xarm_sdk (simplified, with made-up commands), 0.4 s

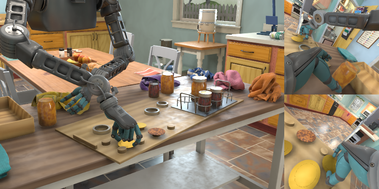R 669 -272 17, 0 1 -100, 100 9 0, 34, tips 15 13 112, 15 80 114, 7 44 64, -10 42 58. L 316 -261 79, -37 -82 -45, -91 42 -2, 96, tips 15 9 124, 21 -102 125, 4 -102 125, -13 -103 121. Base. Camera 1327 -977 496, -61 73 -30, 77 64 1
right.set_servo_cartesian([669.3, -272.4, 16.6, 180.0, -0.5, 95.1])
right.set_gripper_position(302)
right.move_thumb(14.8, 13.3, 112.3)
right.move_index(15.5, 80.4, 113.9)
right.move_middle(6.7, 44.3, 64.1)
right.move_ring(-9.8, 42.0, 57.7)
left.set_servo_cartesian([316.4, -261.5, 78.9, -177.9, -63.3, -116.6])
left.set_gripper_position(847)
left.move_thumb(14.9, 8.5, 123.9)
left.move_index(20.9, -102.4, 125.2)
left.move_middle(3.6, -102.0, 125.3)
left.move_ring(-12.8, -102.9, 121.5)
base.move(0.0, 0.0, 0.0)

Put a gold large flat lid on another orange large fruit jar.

right.set_servo_cartesian([669.2, -272.3, 26.3, 180.0, -0.5, 95.1])
right.set_gripper_position(165)
right.move_thumb(15.8, 17.0, 112.5)
right.move_index(15.9, 77.2, 113.4)
right.move_middle(6.7, 44.4, 63.9)
right.move_ring(-9.8, 41.2, 58.3)
left.set_servo_cartesian([316.2, -261.6, 78.8, -177.9, -63.3, -116.6])
left.set_gripper_position(845)
left.move_thumb(15.0, 7.9, 124.4)
left.move_index(20.9, -102.3, 125.2)
left.move_middle(3.7, -101.7, 125.3)
left.move_ring(-12.8, -103.0, 121.4)
base.move(0.0, -0.1, 0.0)
